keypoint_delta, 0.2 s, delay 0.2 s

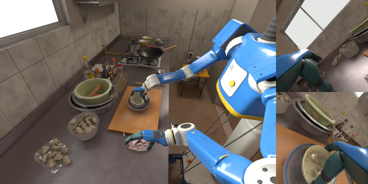R 4 651 775, 0 100 0, -76 0 65, 96, tips 15 -19 119, 21 114 119, 4 108 125. L 0 561 351, -59 81 0, 81 59 1, 96, tips 15 13 123, 22 -106 124, 4 -106 125. Base. Camera 734, 0 60 80, 100 0 0

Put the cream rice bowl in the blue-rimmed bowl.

R501508499t499516504i499483505m501489501 L500500500500500499500500500t500499501i500500500m500500500 B500500500
